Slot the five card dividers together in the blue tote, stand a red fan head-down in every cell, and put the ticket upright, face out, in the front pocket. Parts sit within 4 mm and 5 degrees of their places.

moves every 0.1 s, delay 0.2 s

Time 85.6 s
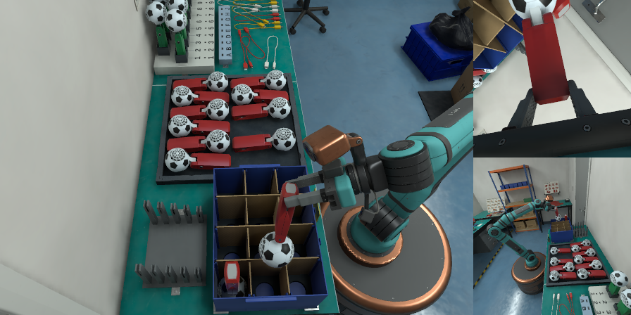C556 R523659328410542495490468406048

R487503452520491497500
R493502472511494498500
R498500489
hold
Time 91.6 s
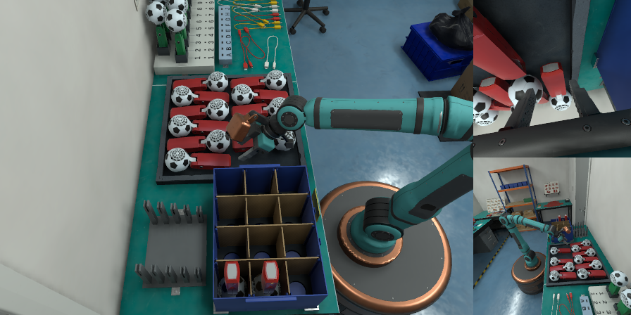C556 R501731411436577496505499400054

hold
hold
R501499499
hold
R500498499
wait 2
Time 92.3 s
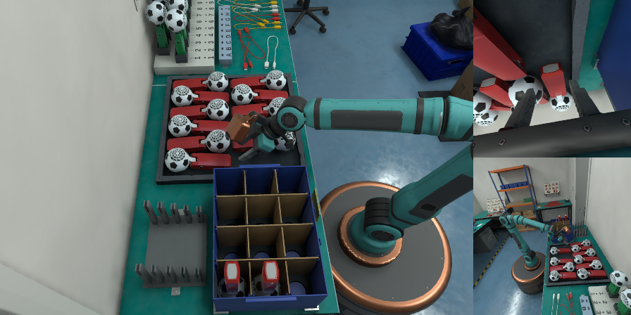C556 R501731411436577496505499400054

hold
R495508499
R487518499501500500500
R477532499
R471538499
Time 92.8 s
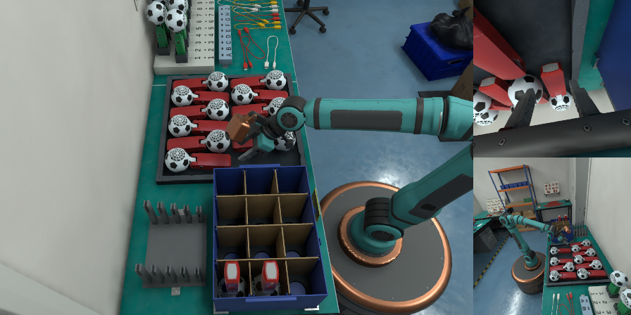C556 R499733411436577497505500400054

R474536499500501500500
R480528499
R489516499
hold
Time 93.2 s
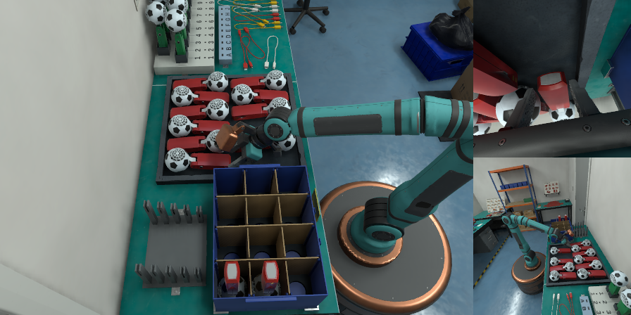C556 R491745410436577497504500400054

hold
hold
R501499500500500500460
R501499500500500500460
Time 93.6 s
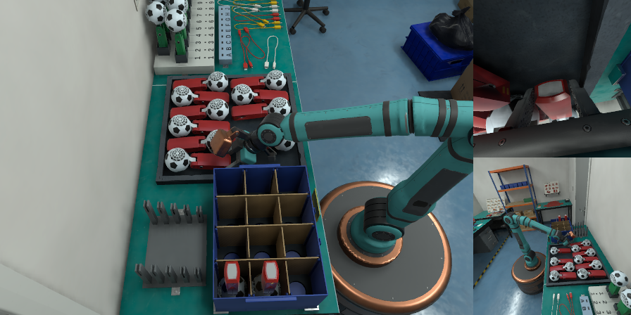C556 R489748410436577498504500400054

R501499500500500500460
R501499500500500500490
R501499500500500500490
R501499500500500500490
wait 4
R509483498504500502500
R517467495508500504500
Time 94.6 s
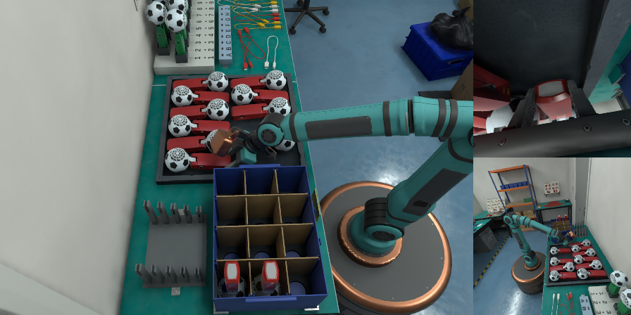C556 R489748410436577497504500400048

R525447491513496507500
R528438487517492508500
R528432483522486508500
R529429480525483507500
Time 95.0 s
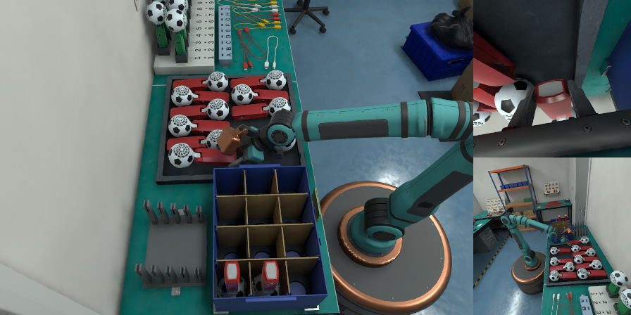C556 R497731407431572506509517402048

R530428476529479506500
R531428473531477505500
R533430468532475504500
R533432463533474503500
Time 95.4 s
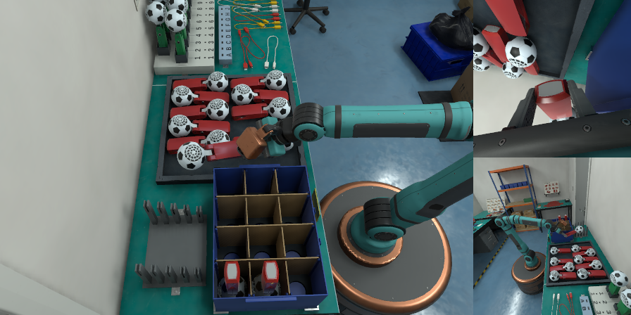C556 R506709400425565511528547416048

R534436458533472502500
R533440454533472501500
R534444450532472500500
R532447447532472500500
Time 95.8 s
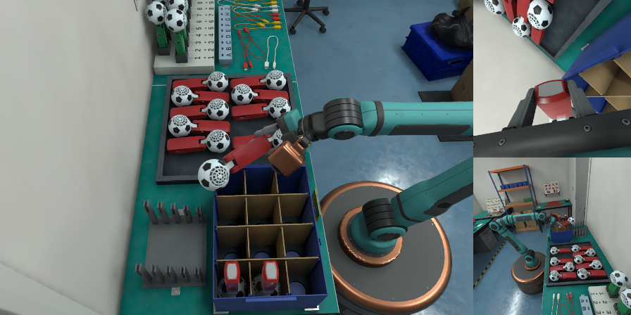C556 R520684384419557510550577461048

R530453445531472499500
R527459445530473499500
R524466445529474499500
R521471445528475500500
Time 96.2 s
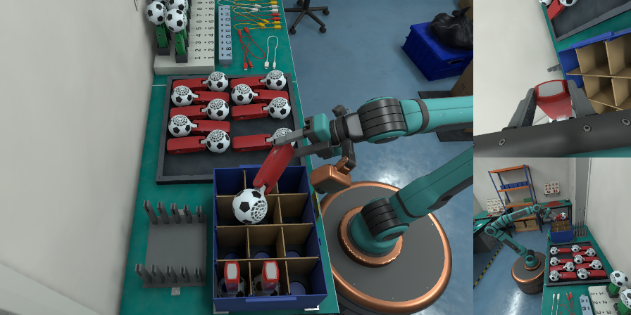C556 R529669368417556506556583506048

R519476445528476500500
R516480444528477500500
R513484442529476500500
R509489438531476500500
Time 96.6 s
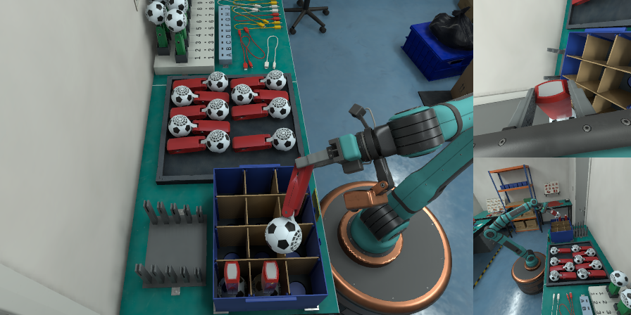C556 R538659347416554501546570554048

R507493436533475500500
R504498437534475501500
R501501440534476501500
R499505445532478502500
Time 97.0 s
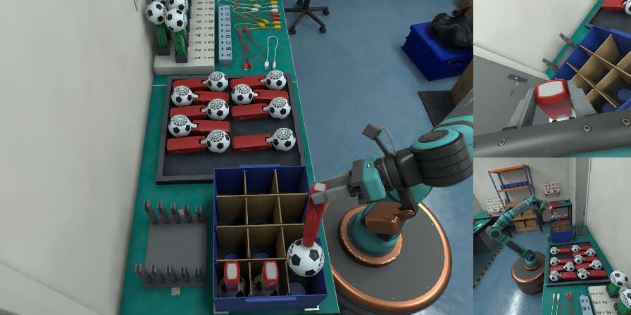C556 R540656328416554498527545585048

R498506450529480502500
R498506459524483502500
R499505469519487501500
R500503482512492500500
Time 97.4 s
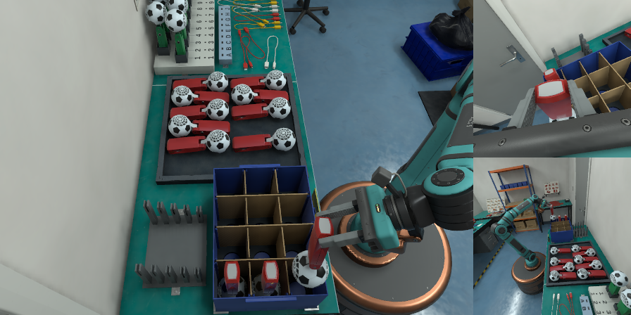C556 R539658310415553496502511599048

hold
hold
hold
hold
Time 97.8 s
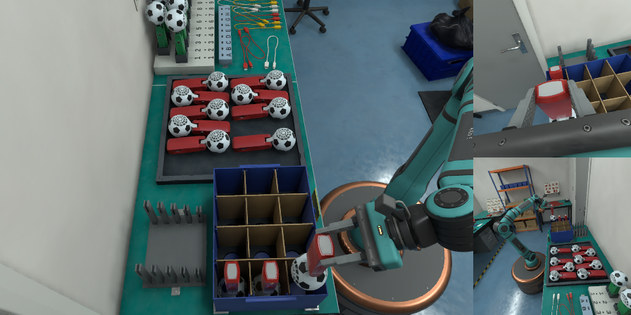C556 R539659306416553496495500600048

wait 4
R502498501
hold
hold
hold
R501509501
R501521501
R501538501
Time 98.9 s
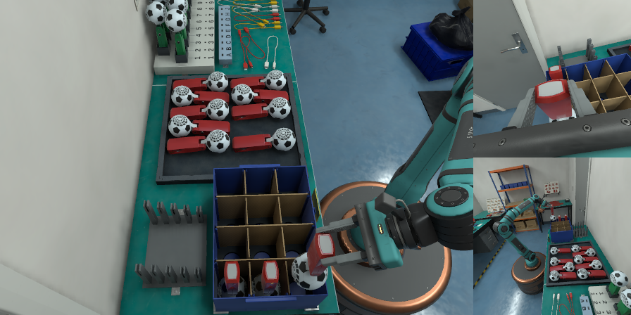C556 R539660306416553496495500600048

R501550500
R502559500
R502563500
R502561500
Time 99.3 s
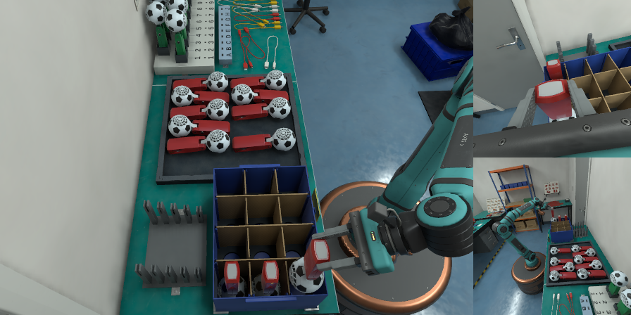C556 R539673306415553496495500600048

R502557500
R502544500
R502531501
R502515501
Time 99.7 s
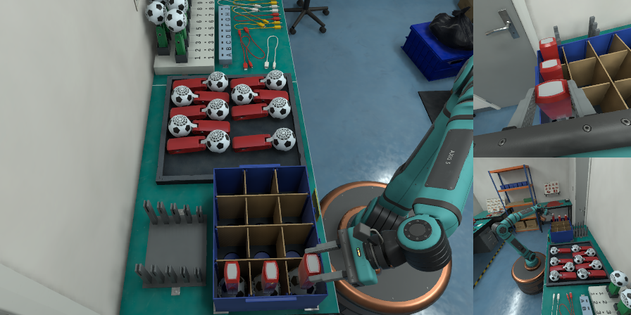C556 R539695306415553496495500600048

hold
R501501500
hold
hold
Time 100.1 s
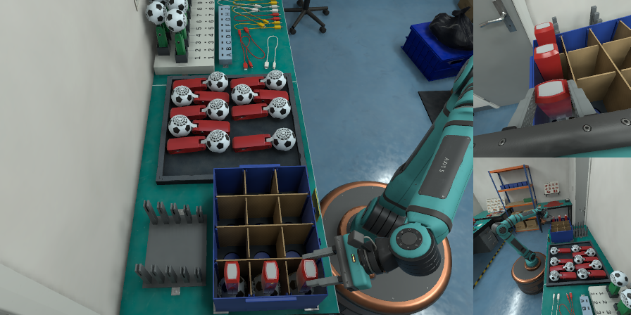C556 R539700306415553496495501600048

R501499500500500500500
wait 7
R501499500500500500514
hold
hold
hold
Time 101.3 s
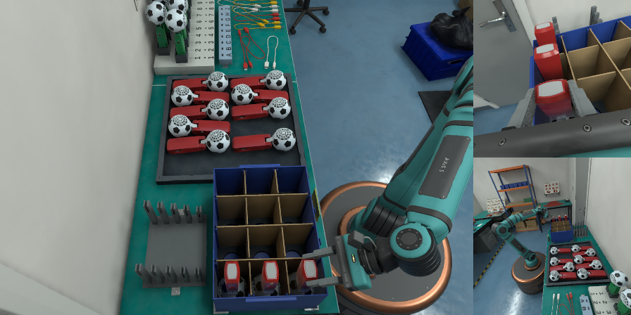C556 R539700306415553496495501600062

R502495501499501501500
R503479503493505506500
R505461506485510513500
R506450511478516520500
R508450517474520524492
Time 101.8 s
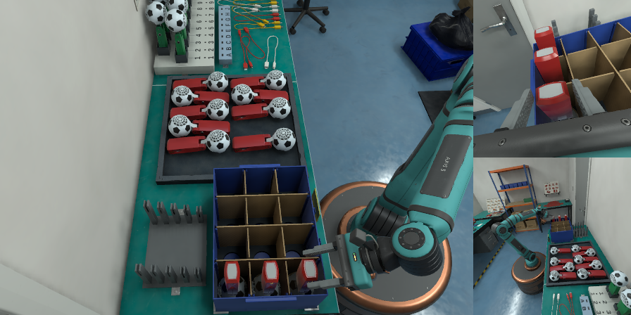C556 R540695307412547497500508600062

R508456523471523526500
R510462529470524527500
R511469536470524527500
R512476541471524527500
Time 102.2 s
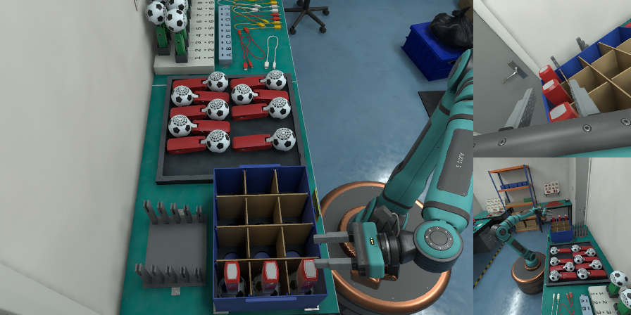C556 R542679314403521510518543588054

R513482546471524527500
R514488549471525527500
R514493552471525527500
R514497555471525526500
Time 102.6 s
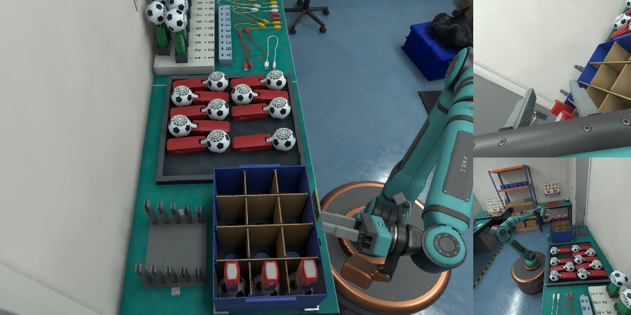C556 R546672330406498534520577560054

R514502557472525526500
R514506560472526527500
R513510561472526527500
R512514561472526527500
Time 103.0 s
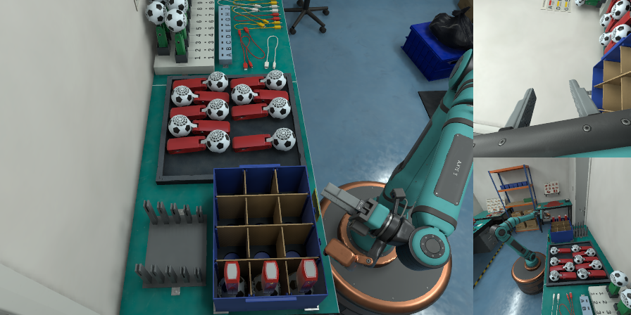C556 R550672350423488563505597524054

R512516562472526527500
R511519563473527527500
R511521564473527527500
R510523563473527527500
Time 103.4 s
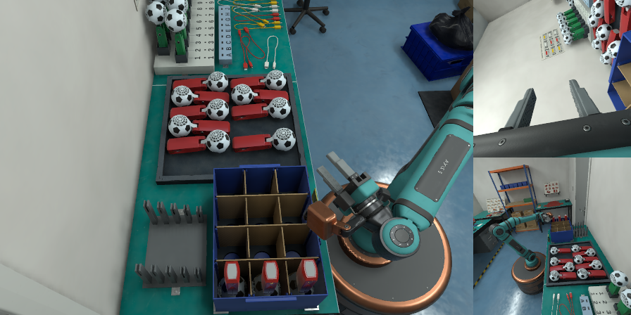C556 R554678375454495588471595490054

R510525562474526526500
R509525560474525526500
R509526557476524525500
R508525554476524525500
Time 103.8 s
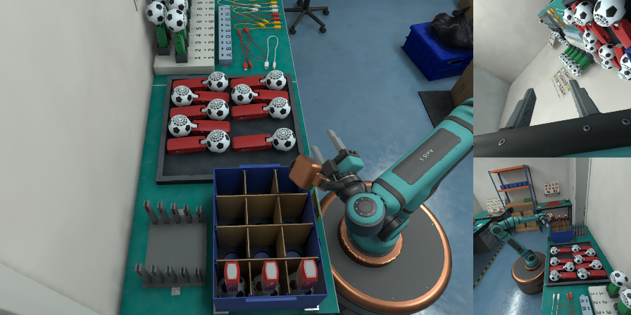C556 R556687397482515597437574477054

R507525551478523524500
R506523549479523523500
R506523547480522522500
R504522545480521521500
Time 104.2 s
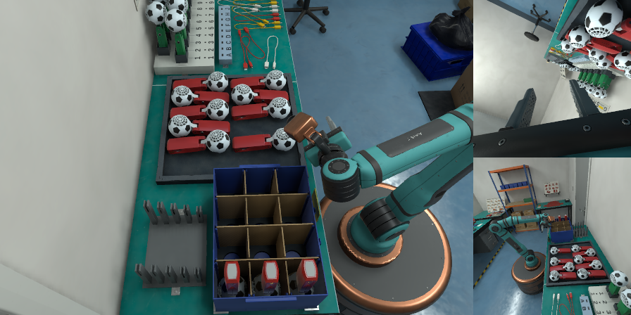C556 R558696415502538592413547482054

R504522543481520521500
R503521542482520521500
R503521541482520521500
R501521541482520521500
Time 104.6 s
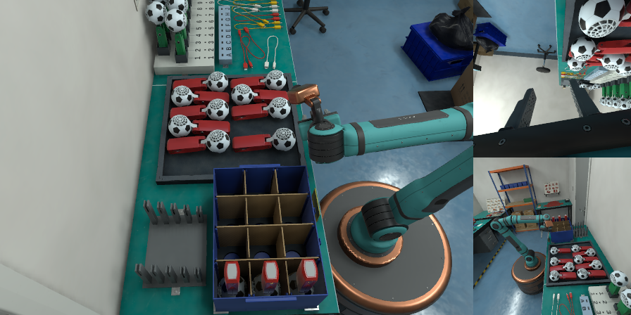C556 R559704430511560579402521498054

R501521540482521521500
R500521540483521521500
R500520540482522521500
R500519540482522522500
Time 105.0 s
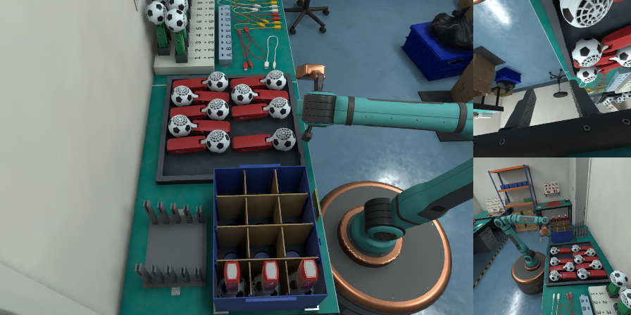C556 R559710443512577563402501519054

R499519540482523522500
R499518539482524522500
R498519539481525523500
R498518540480526524500
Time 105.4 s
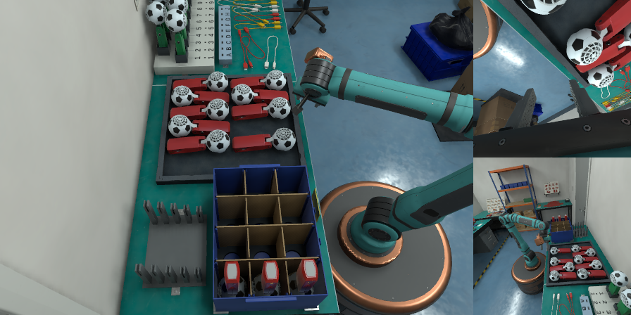C556 R558718457505591541413484547054

R497517540479527525500
R497516540479529526500
R496515537478530526500
R495513534478530526500
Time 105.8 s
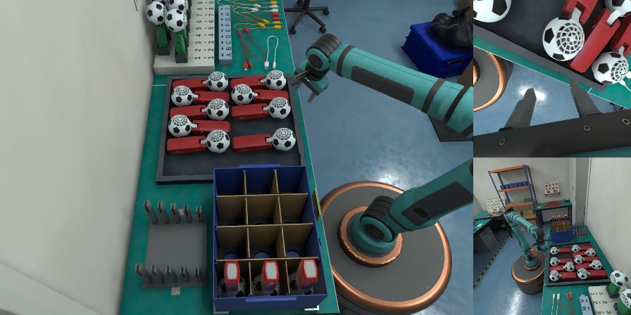C556 R557725472482597514445478581054

R495510530478530525500
R495508526480528524500
R497506521482525521500
R498503515486518516500
